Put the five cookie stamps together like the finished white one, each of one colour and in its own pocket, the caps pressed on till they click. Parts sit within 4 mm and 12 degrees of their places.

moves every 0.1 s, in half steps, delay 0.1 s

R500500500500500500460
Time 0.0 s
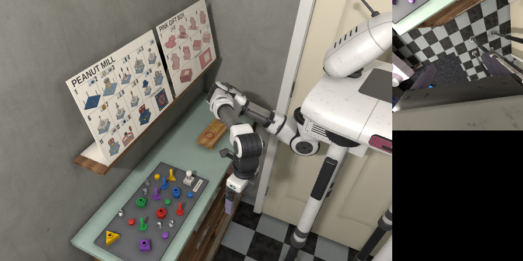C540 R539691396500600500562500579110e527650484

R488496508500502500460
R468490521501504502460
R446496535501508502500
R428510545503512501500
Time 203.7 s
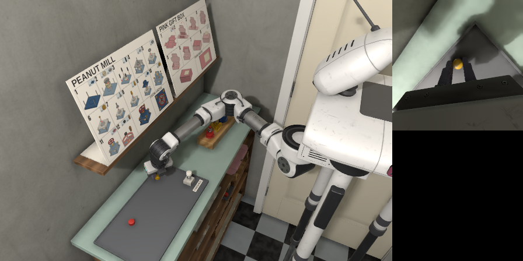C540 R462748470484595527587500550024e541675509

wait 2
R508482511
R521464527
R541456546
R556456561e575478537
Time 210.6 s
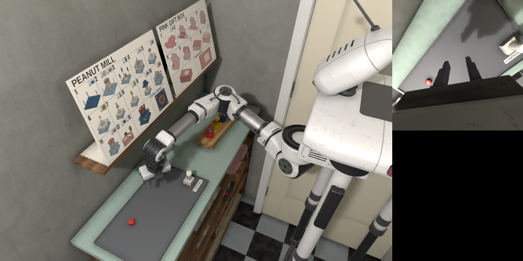C540 R463732442490598517586500550038e530665498

R443522412497498499500
R446522418497498499500
R452522424497500499500
R459520436
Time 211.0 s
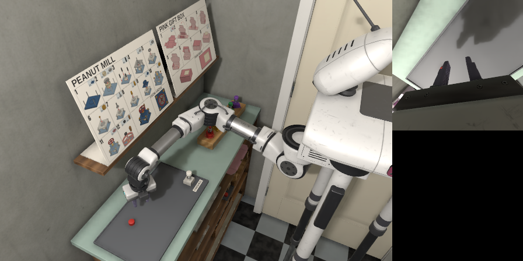C540 R451737424492599515586500551038e516669482

R469518451498500501500
R481512469
R491504487
hold
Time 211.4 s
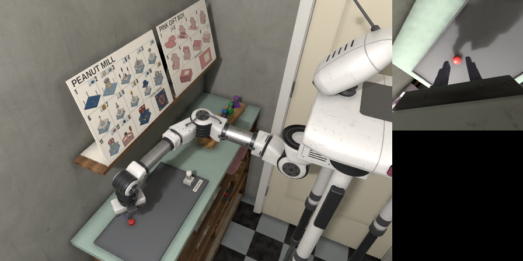C540 R444741413492599514586500550038e510673471

hold
hold
hold
R500512500
R500526500499500498500
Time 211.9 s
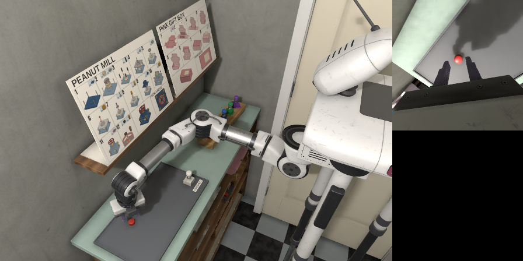C540 R443741412492599513586500551038e509673470

R501534502
R501532502
R500522500
R500514500
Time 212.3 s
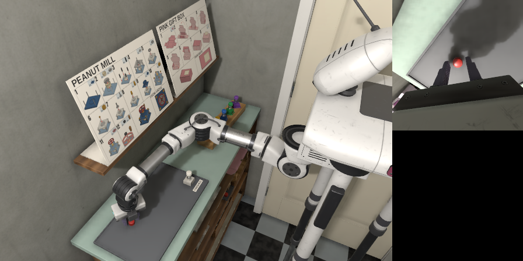C540 R443748412493599513586500551038e509676470

hold
R500502500
R500500500500500500462
hold
R500500500
